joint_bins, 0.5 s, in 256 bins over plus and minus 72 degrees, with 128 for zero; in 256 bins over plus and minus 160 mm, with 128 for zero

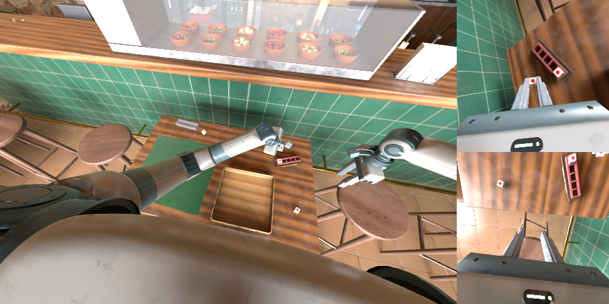R joints 76 69 -99 118 -105 73 -36, 474 -400 932, 0 1 -100, 100 -4 0, 44. L joints 37 3 -57 86 26 -67 135, 637 -158 858, 40 -45 -80, -86 13 -50, 19. Torso joints 832. Base. Camera 123 13 1543, 52 12 -85, 23 -97 0

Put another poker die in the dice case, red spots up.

128 127 128 128 127 129 129 87 123 107 139 109 119 129 161 22 128 128 128 128
